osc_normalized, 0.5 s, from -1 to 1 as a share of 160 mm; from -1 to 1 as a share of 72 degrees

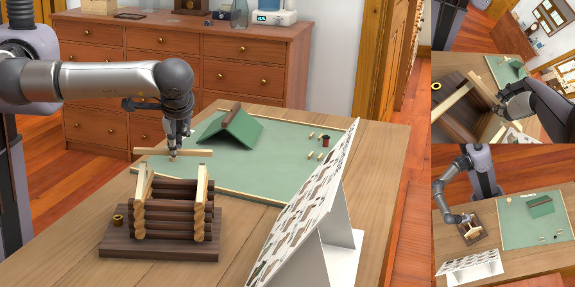R 502 -294 204, 0 0 -100, -11 99 0, 7, tips 12 28 105, 20 48 105, 5 48 105, -9 35 48. Base. Camera 735 -1302 643, -14 91 -38, 99 15 2

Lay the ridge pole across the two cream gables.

[0.004, 0.004, -0.030, 0.003, 0.001, 0.001, 1.00, 0.000, 0.000, 0.000, 0.000, 0.000, 0.000, 0.000, 0.000, 0.000, 0.000, 0.000, 0.000, 0.000, 0.000, 0.000]
